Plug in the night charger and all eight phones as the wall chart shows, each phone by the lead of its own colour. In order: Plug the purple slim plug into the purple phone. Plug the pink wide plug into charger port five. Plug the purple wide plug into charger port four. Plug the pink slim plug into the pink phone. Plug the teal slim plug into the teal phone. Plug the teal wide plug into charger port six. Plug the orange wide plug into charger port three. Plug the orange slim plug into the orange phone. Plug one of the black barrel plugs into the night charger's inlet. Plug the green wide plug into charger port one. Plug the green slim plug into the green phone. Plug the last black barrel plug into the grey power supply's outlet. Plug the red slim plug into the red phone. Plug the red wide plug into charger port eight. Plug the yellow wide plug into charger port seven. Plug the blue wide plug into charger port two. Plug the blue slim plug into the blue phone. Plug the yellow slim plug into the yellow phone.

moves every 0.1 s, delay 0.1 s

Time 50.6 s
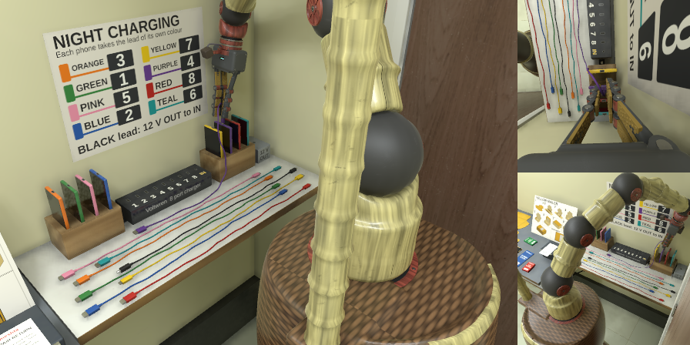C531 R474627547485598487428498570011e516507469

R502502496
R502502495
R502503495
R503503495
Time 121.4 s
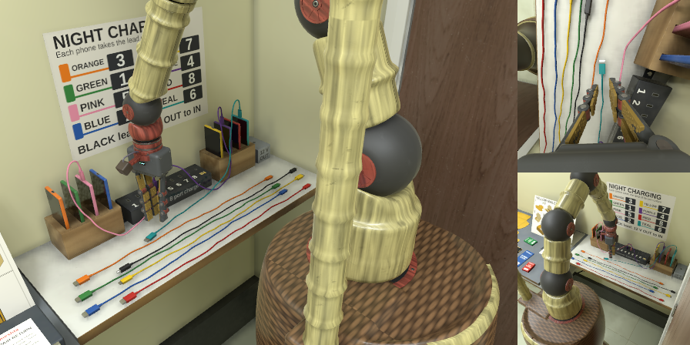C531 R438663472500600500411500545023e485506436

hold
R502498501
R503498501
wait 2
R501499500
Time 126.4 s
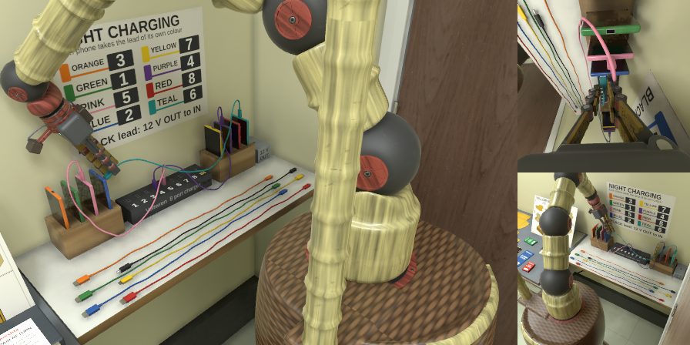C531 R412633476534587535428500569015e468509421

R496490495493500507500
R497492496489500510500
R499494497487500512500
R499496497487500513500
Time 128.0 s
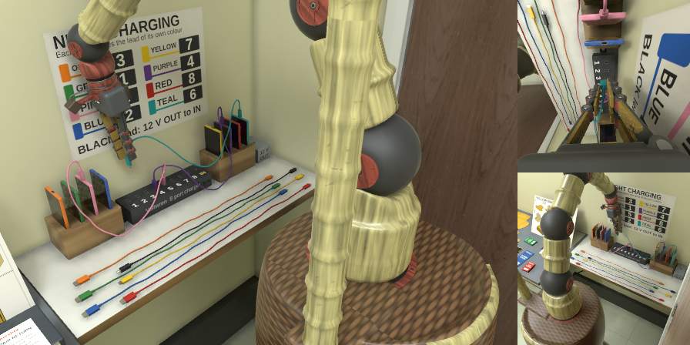C531 R422629490511598515428498569014e485499432

R537501544505500498500
R533510540505500498500
R527521533
R517535520502500499500
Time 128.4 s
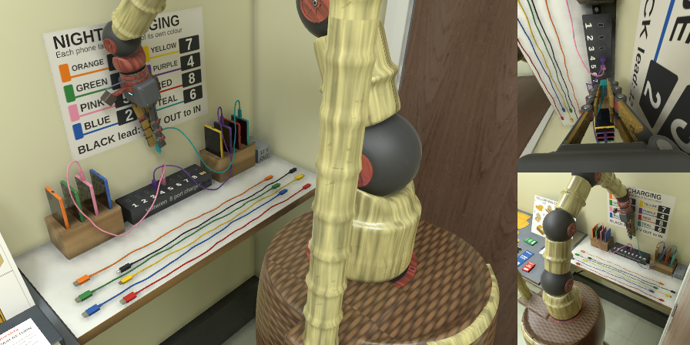C531 R436630508514597520428496569014e491500439

R508541509
R503539501
R500529499
R501516498
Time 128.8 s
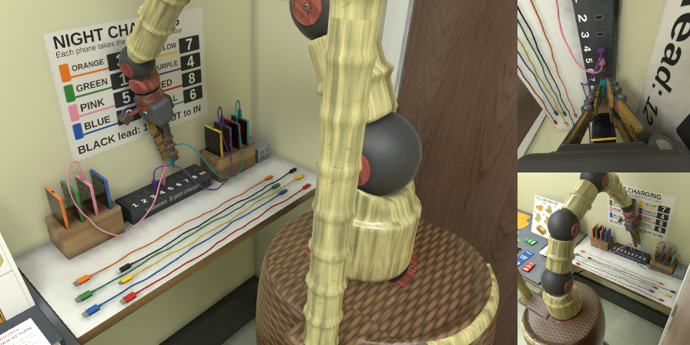C531 R440646514515597521428496569014e487508445

hold
Re492500507
R501498500
hold
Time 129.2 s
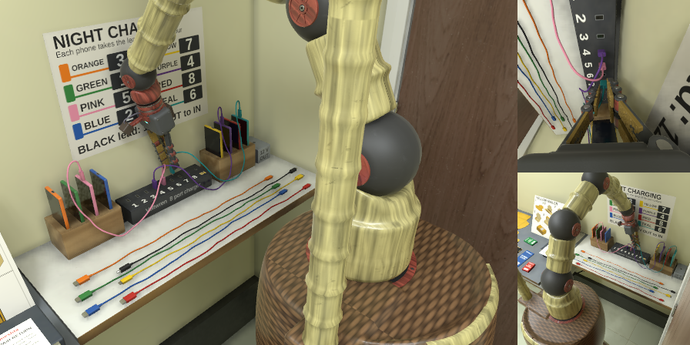C531 R440650513514597522428495569014e486510446

hold
hold
R502504499495500505500
R502508500490500509500
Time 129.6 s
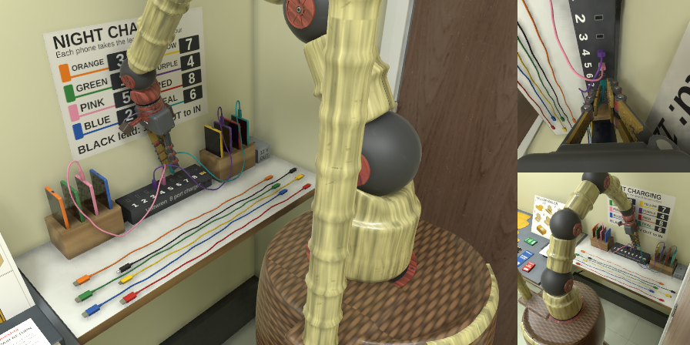C531 R440650514514597522428495569014e486509447

R503510501491500508500
R502507502
R500506500
R500506499
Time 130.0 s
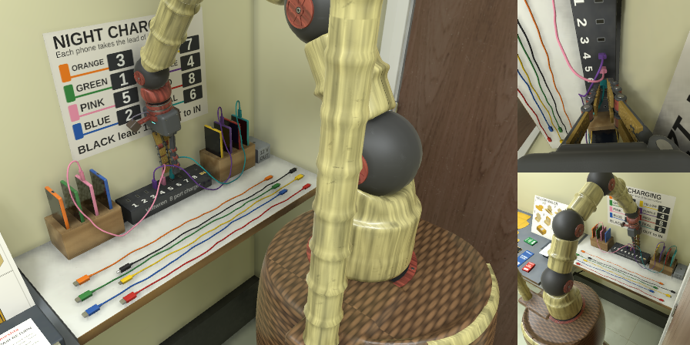C531 R441654514506599512428496569014e488511451

R500508499
R500510500
R501509500
hold
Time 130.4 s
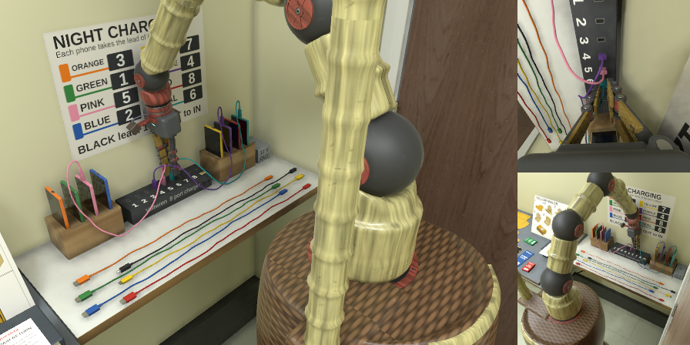C531 R441656514506599512428496569014e487512452

hold
R501506499
R501506499500500500514
R501504500500500500506
R501501500500500500510
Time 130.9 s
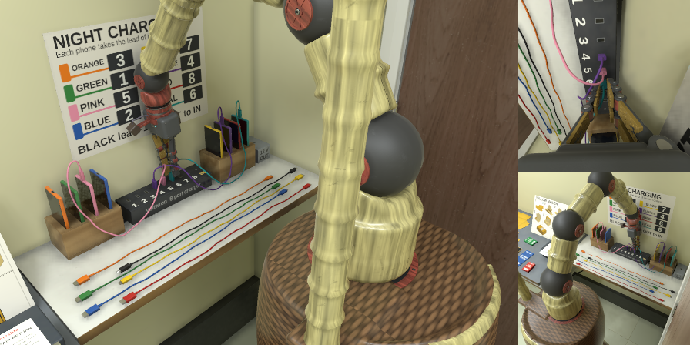C531 R440656514507599512428496569014e487513452

hold
R501495500501500501500
hold
hold
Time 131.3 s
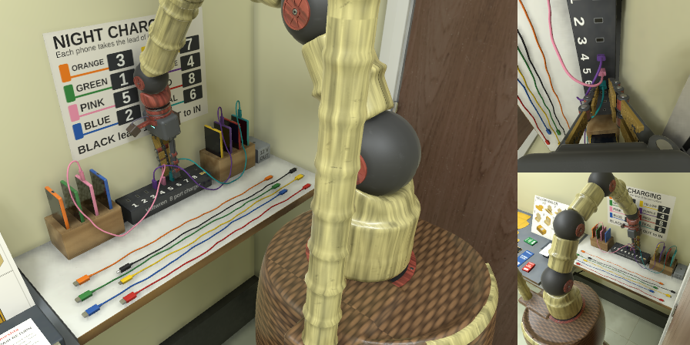C531 R440657514506599512428496569023e487512452

hold
R501497500
R501484500
R502468500
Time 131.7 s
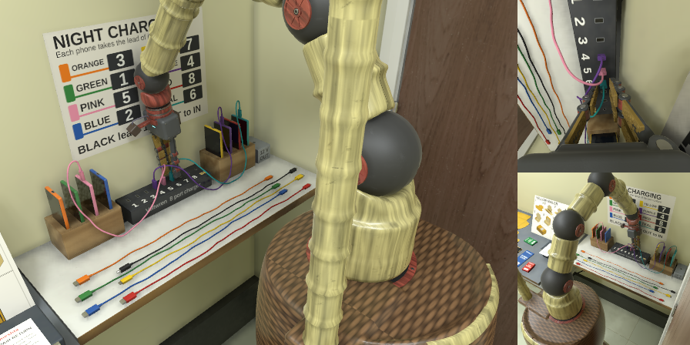C531 R440656514506599512428496569024e487512452

R502453501
R503447498500500500503
R504450488499500500500
R507458474497500501500
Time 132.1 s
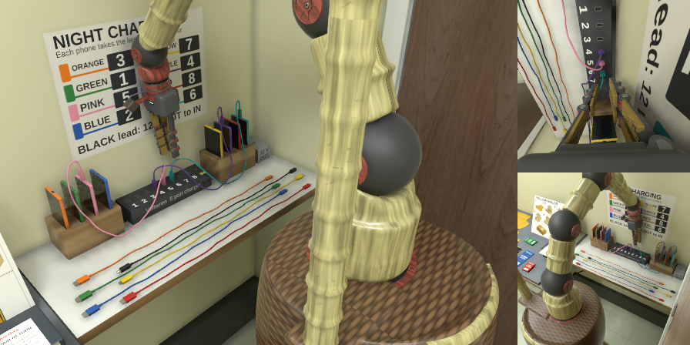C531 R441638513506599513428495569024e492503447

R509474459496500501500
R510488449495500502496
R510499444494500502500
R508500444494500502500
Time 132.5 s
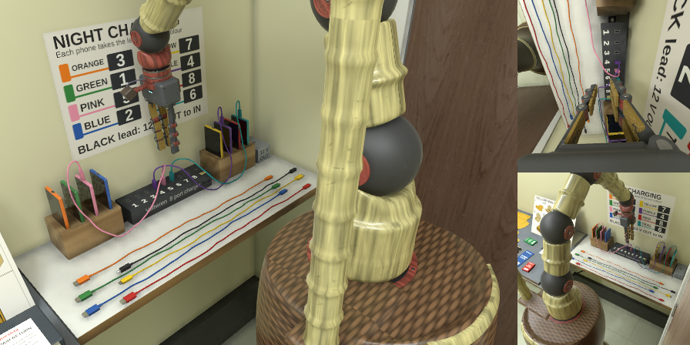C531 R444629496503600508428497569027e499493436

R503503444494500502506
R497505444495500502500
R489508446496500501500
R482511449
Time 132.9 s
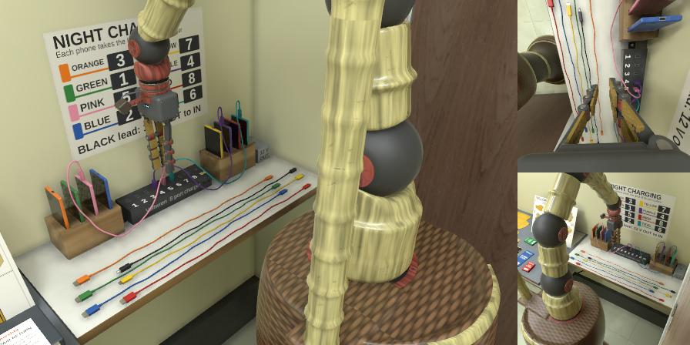C531 R444631474501600502428499569023e502488427

R473513454
R469516457
R466517459
R464517460
